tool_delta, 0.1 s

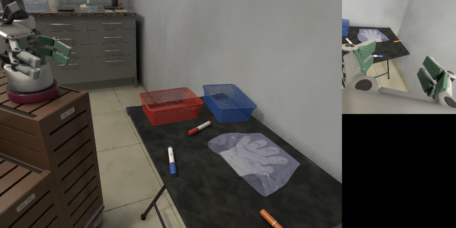R -271 201 552, 90 36 -24, -24 -4 -97, 101. Camera 562, 3 51 86, 100 -6 0

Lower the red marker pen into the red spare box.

R492471531507495495460
